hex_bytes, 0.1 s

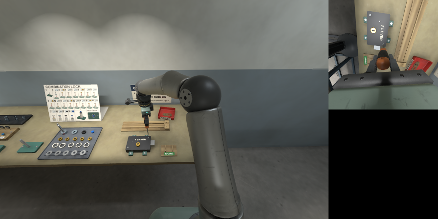R -109 536 526, -2 100 -1, -23 0 97, 31. Camera 750, 0 65 76, 100 0 0

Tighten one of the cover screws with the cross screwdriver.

7FE80F7F98127EF528CBC
